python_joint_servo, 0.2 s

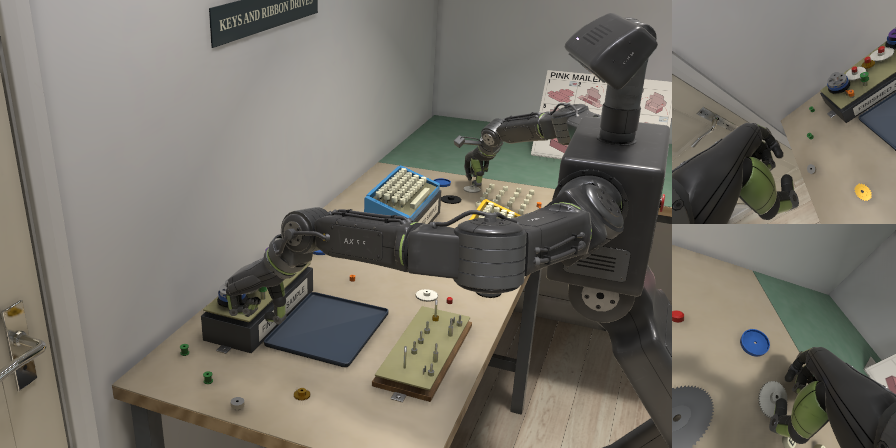R joints 64 71 -86 41 78 -37 38, 447 -754 837, 0 0 -100, 57 -82 0, 14, tips 17 26 106, 17 68 107, 6 43 74, -10 41 66, -21 39 59. L joints -49 107 42 93 89 -46 20, 523 451 1007, 0 -1 -100, -100 -1 0, 14, tips 17 -26 106, 17 -67 108, 6 -43 74, -10 -40 66, -21 -39 60. Torso joints 425. Base. Camera -41 1413 1687, 36 -84 -41, -92 -40 0
right.servo_j([1.109, 1.238, -1.501, 0.714, 1.357, -0.648, 0.658])
right.gripper.move(0.014)
right.move_thumb(0.017, 0.026, 0.106)
right.move_index(0.017, 0.068, 0.107)
right.move_middle(0.006, 0.043, 0.074)
right.move_ring(-0.010, 0.041, 0.066)
right.move_little(-0.021, 0.039, 0.059)
left.servo_j([-0.859, 1.868, 0.740, 1.616, 1.556, -0.799, 0.347])
left.gripper.move(0.014)
left.move_thumb(0.017, -0.026, 0.106)
left.move_index(0.017, -0.067, 0.108)
left.move_middle(0.006, -0.043, 0.074)
left.move_ring(-0.010, -0.040, 0.066)
left.move_little(-0.021, -0.039, 0.060)
torso.move(0.425)
base.move(0.000, 0.000, 0.000)

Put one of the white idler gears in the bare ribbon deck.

right.servo_j([1.096, 1.247, -1.506, 0.741, 1.341, -0.638, 0.690])
right.gripper.move(0.015)
left.move_index(0.017, -0.067, 0.107)
